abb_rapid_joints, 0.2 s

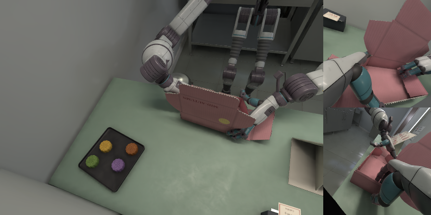R joints 77 37 -25 83 85 -96 -56, 778 -266 922, -1 4 -100, 12 99 4, 45, tips 22 27 153, 30 92 154, 6 92 154. L joints 104 41 -88 100 76 -29 80, 773 -62 928, -20 -80 -56, -97 9 22, 119, tips 21 45 130, 30 -159 131, 5 -161 131. Torso joints 412. Base. Camera 1261 -119 1654, -49 -29 -82, -32 94 -14
T_ROB_R: MoveAbsJ [76.8,36.9,-25.4,82.9,84.7,-96.1,-55.8], vmax, fine, tool0;
T_ROB_R: g_MoveTo 45.0;
T_ROB_R: Set_thumb [21.9,26.5,153.0];
T_ROB_R: Set_index [29.7,91.8,154.0];
T_ROB_R: Set_middle [5.9,92.0,154.4];
T_ROB_L: MoveAbsJ [104.3,40.9,-88.4,99.8,76.4,-29.4,79.9], vmax, fine, tool0;
T_ROB_L: g_MoveTo 119.0;
T_ROB_L: Set_thumb [21.3,44.5,129.9];
T_ROB_L: Set_index [30.5,-159.4,130.6];
T_ROB_L: Set_middle [5.5,-160.7,131.1];
Set_torso [412.2];
Set_base [0.0,0.0,0.0];

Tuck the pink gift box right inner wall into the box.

T_ROB_R: MoveAbsJ [75.8,37.0,-23.9,82.1,86.7,-95.5,-57.1], vmax, fine, tool0;
T_ROB_R: g_MoveTo 37.8;
T_ROB_R: Set_thumb [22.0,30.3,153.0];
T_ROB_R: Set_index [29.7,87.6,154.3];
T_ROB_R: Set_middle [5.9,88.3,154.1];
T_ROB_L: MoveAbsJ [104.0,41.0,-88.4,99.9,75.4,-28.8,80.1], vmax, fine, tool0;
T_ROB_L: Set_thumb [18.6,42.1,131.5];
T_ROB_L: Set_index [30.7,-158.5,131.3];
T_ROB_L: Set_middle [6.2,-160.0,131.3];
